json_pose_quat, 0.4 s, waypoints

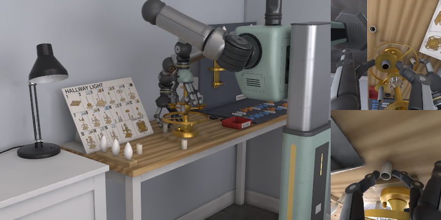R 639 -32 38, -15 20 -97, -28 -95 -15, 27, tips 0 -23 145, 23 103 129, 0 22 146, -23 103 129. L 464 44 195, 1 -1 -100, 100 6 1, 44, tips 0 31 145, 23 -84 143, 0 -31 147, -23 -79 145. Base. Camera -858 1639 630, 65 -73 -23, -75 -67 0
{"right": {"position": [0.639, -0.032, 0.038], "rotation": [0.090, -0.983, 0.134, 0.090], "gripper": 0.027, "thumb": [0.000, -0.023, 0.145], "index": [0.023, 0.103, 0.129], "middle": [0.000, 0.022, 0.146], "ring": [-0.023, 0.103, 0.129]}, "left": {"position": [0.464, 0.044, 0.195], "rotation": [0.005, 0.686, 0.727, 0.000], "gripper": 0.044, "thumb": [0.000, 0.031, 0.145], "index": [0.023, -0.084, 0.143], "middle": [0.000, -0.031, 0.147], "ring": [-0.023, -0.079, 0.145]}, "base": [0.000, 0.000, 0.000]}

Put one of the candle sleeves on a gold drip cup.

{"right": {"position": [0.639, -0.033, 0.038], "rotation": [0.090, -0.982, 0.138, 0.089], "gripper": 0.007, "thumb": [0.000, -0.017, 0.144], "index": [0.023, 0.100, 0.131], "middle": [0.000, 0.013, 0.144], "ring": [-0.023, 0.102, 0.130]}, "left": {"position": [0.465, 0.044, 0.167], "rotation": [0.005, 0.691, 0.723, -0.001], "gripper": 0.030, "thumb": [0.000, 0.022, 0.143], "index": [0.023, -0.089, 0.140], "middle": [0.000, -0.016, 0.143]}, "base": [0.000, 0.000, 0.001]}
